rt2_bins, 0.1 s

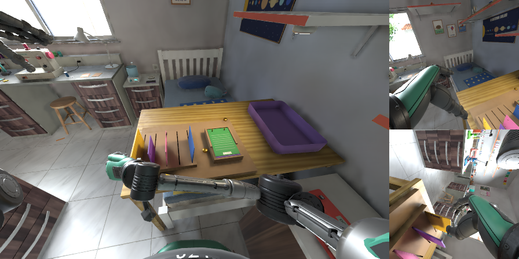R 367 216 156, 80 9 -59, -14 99 -5, 35, tips 15 22 124, 23 72 125, 6 72 125, -10 40 66, -22 39 59. L 493 386 475, 36 -51 -79, -93 -9 -37, 96, tips 15 12 123, 21 -106 124, 4 -106 125, -13 -107 122, -28 -104 102. Base. Head -2 41. Camera 104 -2 556, 73 -2 -69, -3 -100 0

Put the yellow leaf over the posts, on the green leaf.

0 128 130 128 130 128 128 163 128 128 128 128 128 128 128 128 128 128 128 128 128 128 128 128 128 124 136 132 122 0 128 128 128 128 128 128 128 128 128 128 128 128 128 128 128 128 128 128 128 128
